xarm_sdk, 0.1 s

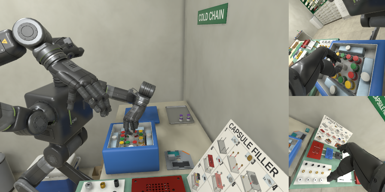R 378 -302 428, 0 0 -100, 100 0 0, 96, tips 15 -12 123, 21 106 124, 4 106 125, -13 107 122, -28 104 102. L 368 13 149, -4 -5 -100, 44 90 -6, 9, tips 16 -33 125, 24 -57 125, 6 -56 125, -10 -43 56, -22 -42 51. Base. Camera 661 -688 628, -27 89 -36, 96 27 -6
right.set_servo_cartesian([378.0, -302.2, 428.0, 179.8, 0.1, 89.9])
right.set_gripper_position(850)
right.move_thumb(15.0, -12.0, 123.1)
right.move_index(21.1, 105.6, 124.2)
right.move_middle(4.0, 106.3, 125.3)
right.move_ring(-12.5, 106.7, 121.6)
right.move_little(-28.1, 104.4, 102.2)
left.set_servo_cartesian([368.1, 12.8, 149.2, -176.6, -0.9, 154.0])
left.set_gripper_position(77)
left.move_thumb(15.7, -32.6, 124.6)
left.move_index(24.3, -57.1, 125.2)
left.move_middle(5.8, -55.6, 125.2)
left.move_ring(-10.1, -43.3, 55.6)
left.move_little(-21.9, -41.8, 51.0)
base.move(0.0, 0.0, 0.0)

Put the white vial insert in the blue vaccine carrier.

right.set_servo_cartesian([377.9, -302.4, 427.9, 179.9, 0.1, 89.9])
right.move_thumb(14.9, -12.0, 123.1)
left.set_servo_cartesian([367.9, 12.0, 137.3, -176.9, -0.7, 154.0])
left.set_gripper_position(0)
left.move_thumb(18.1, -52.1, 118.2)
left.move_index(20.7, -42.0, 118.6)
left.move_middle(6.1, -48.7, 121.8)
left.move_ring(-10.2, -43.6, 55.4)
left.move_little(-21.5, -41.8, 51.0)
